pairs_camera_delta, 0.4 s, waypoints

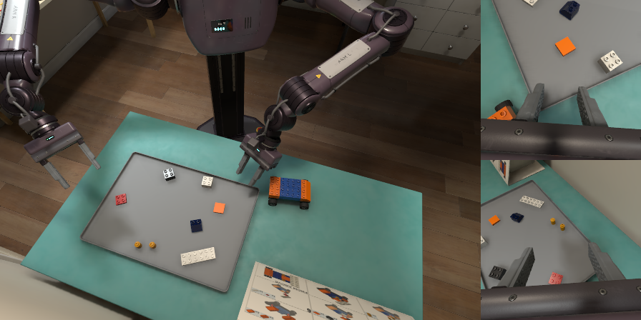R -402 36 682, 50 83 25, -76 56 -33, 72. L 18 48 810, -41 76 51, -68 -62 38, 44. Base. Camera 807, 0 -51 -86

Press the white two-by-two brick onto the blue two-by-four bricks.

R: position x=+0 y=+0 z=+0 | L: position x=-79 y=-7 z=+9 rotation rx=-8.4 ry=-16.7 rz=-16.9 | base forward=+0 left=+0 turn_left=+0.0
